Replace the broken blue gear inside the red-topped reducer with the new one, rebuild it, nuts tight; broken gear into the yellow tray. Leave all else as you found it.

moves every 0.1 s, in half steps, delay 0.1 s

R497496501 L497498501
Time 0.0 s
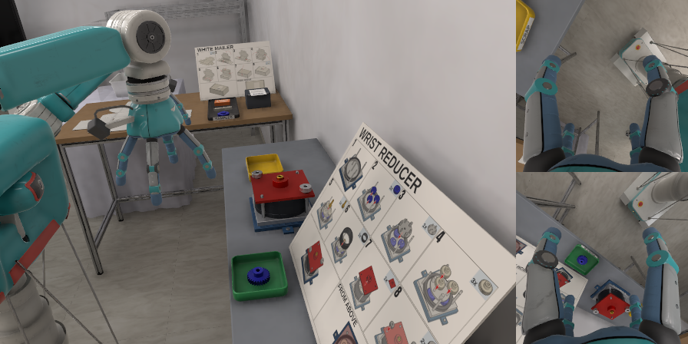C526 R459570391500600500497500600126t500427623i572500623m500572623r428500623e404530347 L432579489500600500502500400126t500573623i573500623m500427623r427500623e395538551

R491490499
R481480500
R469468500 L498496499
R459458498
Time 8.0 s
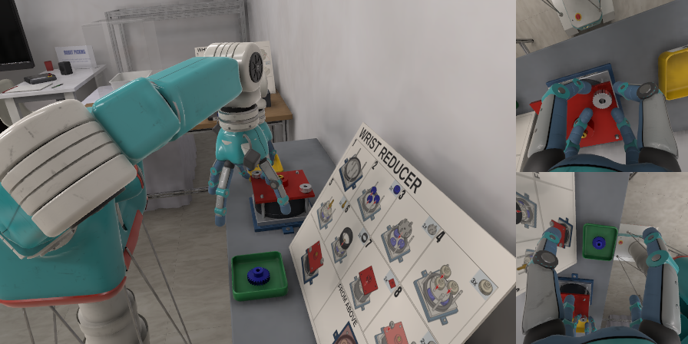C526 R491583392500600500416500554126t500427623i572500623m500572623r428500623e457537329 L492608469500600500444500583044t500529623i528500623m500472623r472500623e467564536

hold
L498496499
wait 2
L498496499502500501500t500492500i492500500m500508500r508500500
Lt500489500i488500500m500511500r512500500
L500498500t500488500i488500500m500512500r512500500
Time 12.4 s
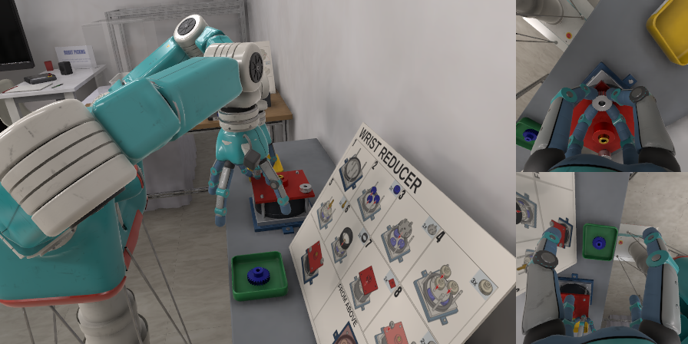C526 R491583392500600500416500554126t500427623i572500623m500572623r428500623e457537329 L492608468500600500493500600021t500517621i517500622m500483622r483500622e457534528

L497494501500552500500t500503500i502500500m500497500r497500500
L497498501500594500500t500503499i502500499m500497499r497500499
L497500501500614500500t500508501i508500500m500492501r491500501
L499498502500618500500i508500500r492500501e512524512
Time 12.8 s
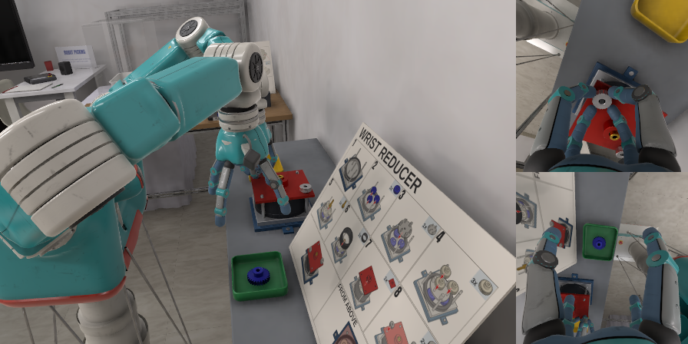C526 R491583392500600500416500554126t500427623i572500623m500572623r428500623e457537329 L492607469500600500539500592029t500521621i520500622m500479622r479500622e459538531

L497498501500620500500i507500501m500494501
L498498499500620500500
L498500499500620500500t500501500m500498500
L498498499500620500500r499500500
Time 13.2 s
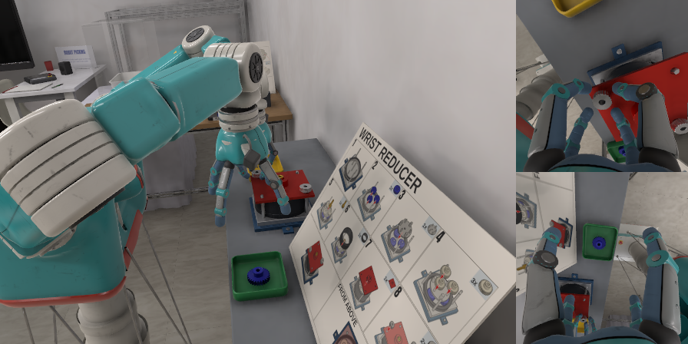C526 R491583392500600500416500554126t500427623i572500623m500572623r428500623e457537329 L492607469500600500593500537041t500528623i528500623m500473623r472500623e460542533

L497498501500620500500
L497498501498618499500
L497498501498618499500e506516506
L498496499500620500500
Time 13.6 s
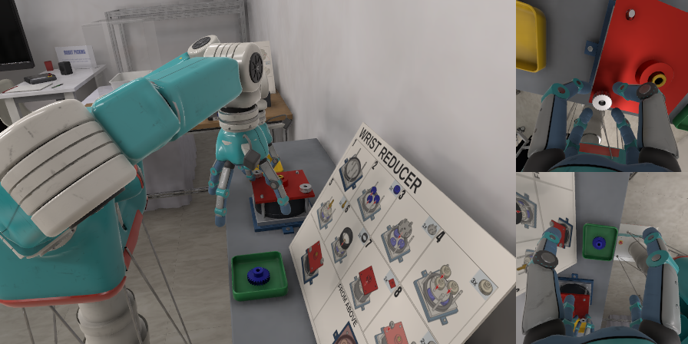C526 R491583392500600500416500554126t500427623i572500623m500572623r428500623e457537329 L492607469500600500587500451043t500528623i528500623m500472623r472500623e463548535

L498496499500620500500
L498498499500618500500
L499498502500618500500
L497498501500620500500
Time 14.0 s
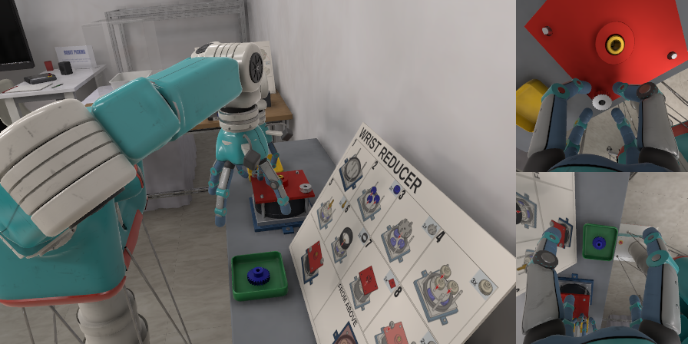C526 R491583392500600500416500554126t500427623i572500623m500572623r428500623e457537329 L492607469500600500517500401043t500528623i528500623m500472623r472500623e464552535

L498498499500620500500
L498498499500620500500
L498496499499618502500
L498496499499618502500e502514504
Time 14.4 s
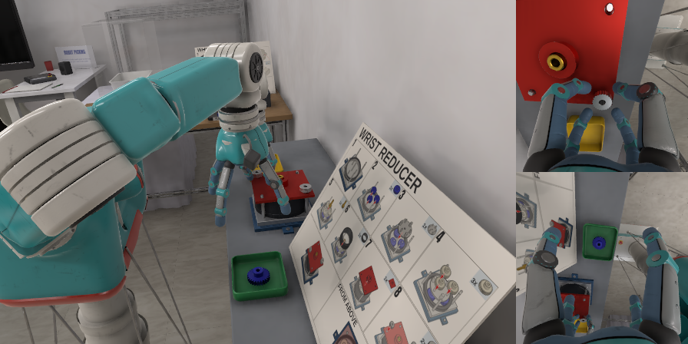C526 R491583392500600500416500554126t500427623i572500623m500572623r428500623e457537329 L492607469500600501434501425043t500528623i528500623m500472623r472500623e466557536

L497498501500620500500
L497498501498620499500
L498498499500620500500
L500498500500620500500
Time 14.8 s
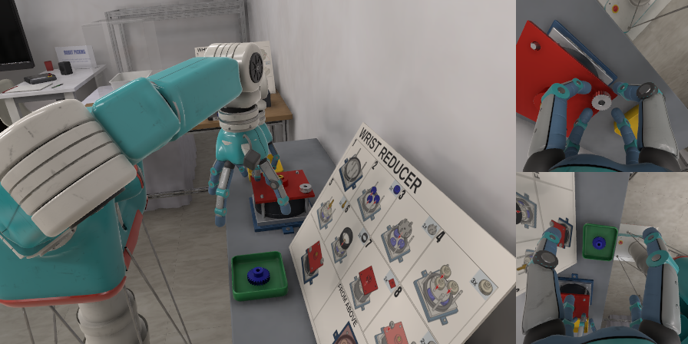C526 R491583392500600500416500554126t500427623i572500623m500572623r428500623e457537329 L492607469500600500400500505043t500528623i528500623m500472623r472500623e467561536

L498496499500618500500
L497498501500610500500
L497498501500570500500
L498498499500526500500
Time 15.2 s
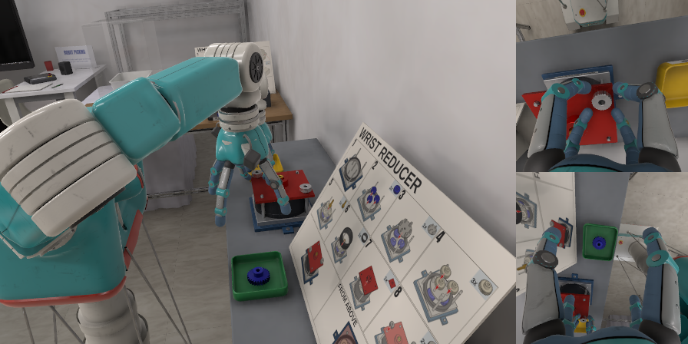C526 R491583392500600500416500554126t500427623i572500623m500572623r428500623e457537329 L492607469500600500439500579043t500528623i528500623m500472623r472500623e468565536

hold
hold
Lt500497500i496500500m500503500r504500500
Lt500489500i488500500m500511500r512500500
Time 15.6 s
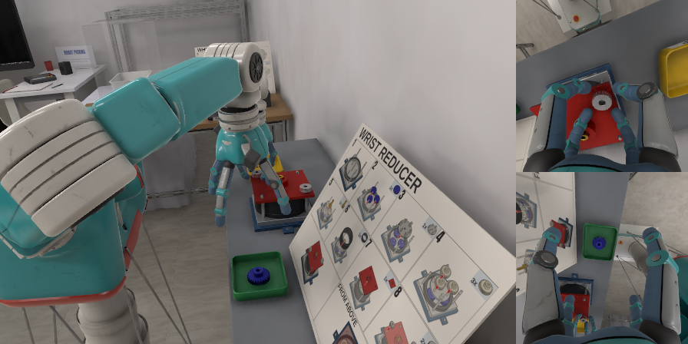C526 R491583392500600500416500554126t500427623i572500623m500572623r428500623e457537329 L492607469500600500448500586043t500528623i528500623m500472623r472500623e468565536

L496496500
L496496500500490500500t500489500i489500500m500512500r511500500
L498496499500450500500t500496498i493500497m500507497r507500497e496486502
L498498499500408500500t500488493i481500489m500519489r521500488
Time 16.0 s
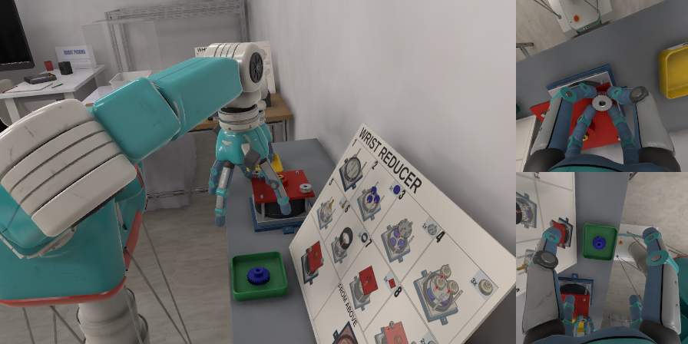C526 R491583392500600500416500554126t500427623i572500623m500572623r428500623e457537329 L492607469500600500446500584024t500518623i518500624m500481623r480500624e468565536

L498498499500386500500t500480486i470500478m500529479r531500477
L497496501500382500500t500478486i469500477m500530478r532500476
L497494501501380498500t500478485i468500476m500531477r533500475
L497494501501380498500t500478486r533500476
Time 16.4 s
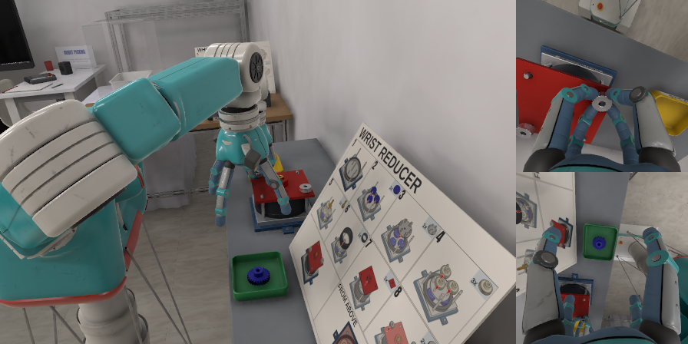C526 R491583392500600500416500554126t500427623i572500623m500572623r428500623e457537329 L492608468500600500403500523021t500517622i516500622m500483622r483500622e467562536

L499494502500380500500t500476483i465500472m500535473r536500471e494480501
L499494502500380500500t500479486i468500476m500531477r533500476
L497494501500380500500t500476483i465500472m500534473r536500471
L497494501500380500500t500473481i463500468m500537469r539500467
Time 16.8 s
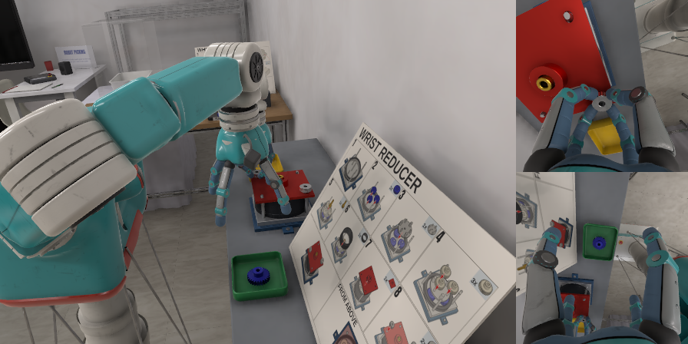C526 R491583392500600500416500554126t500427623i572500623m500572623r428500623e457537329 L492608468500600500422500438020t500516621i516500622m500483622r483500622e466558536

L497494501500380500500t500472479i461500465m500539466r540500464e492474498
L497492501500380500500t500474482i463500469m500537470r538500468
L497492501500380500500t500474481i463500468m500537469r538500467
L497492501500380500500t500476483i465500472m500534473r535500471
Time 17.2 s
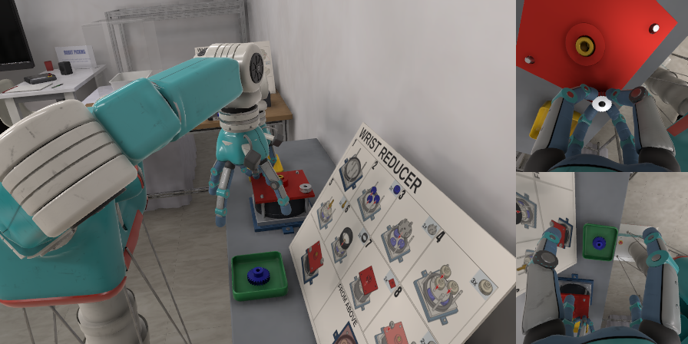C526 R491583392500600500416500554126t500427623i572500623m500572623r428500623e457537329 L492608468500600500499500400020t500516621i516500622m500483622r483500622e465553536

L497492501502382501500t500477485i466500474m500533475r535500473
L497492501502382501500t500479486i469500477m500531478r532500476
L497492501501380498500t500476483i465500472m500534473r536500471e490470494
L497492501501380498500t500480488i470500479m500529480r531500478e488468493
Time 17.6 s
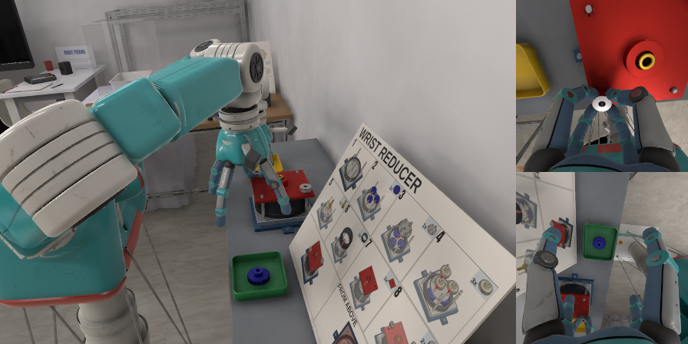C526 R491583392500600500416500554126t500427623i572500623m500572623r428500623e457537329 L492608469499600500577501436020t500516621i516500622m500483622r483500622e463549535

L497492501500380500500t500477485i467500475m500533476r534500474e489470491
L497492501500380500500t500474482i464500470m500536471r537500469
L498492499500380500500t500475483i465500471m500535472r537500470
L498492499500380500500t500475482i464500470m500536471r537500469
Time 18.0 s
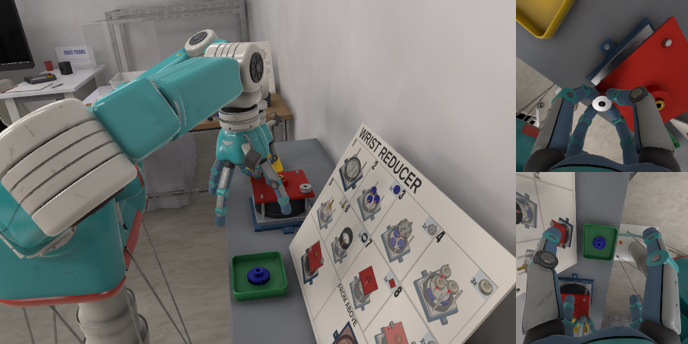C526 R491583392500600500416500554126t500427623i572500623m500572623r428500623e457536329 L492608469500600500598500521020t500516621i516500622m500483622r483500622e461543533

L498492499500382500500t500475483i465500471m500535472r536500470
L498492499501382498500t500475482i464500470m500536471r537500469
L498492499500380500500t500472479i461500465m500538466r540500464e484466481
L500492500500388500500
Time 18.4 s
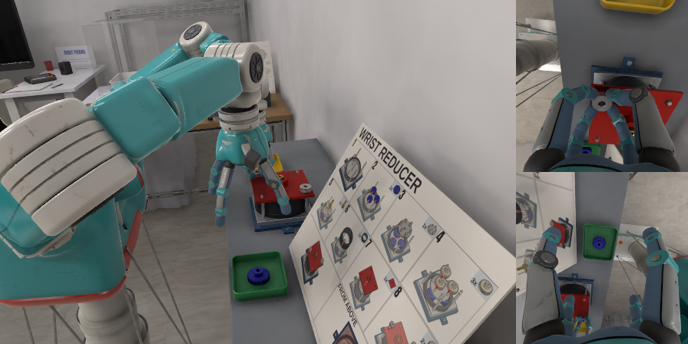C526 R491583392500600500416500554126t500427623i572500623m500572623r428500623e457537329 L492608469500600500546500589020t500516621i516500622m500483622r483500622e459538531

L500492500500430500500
L500492500500474500500
hold
hold
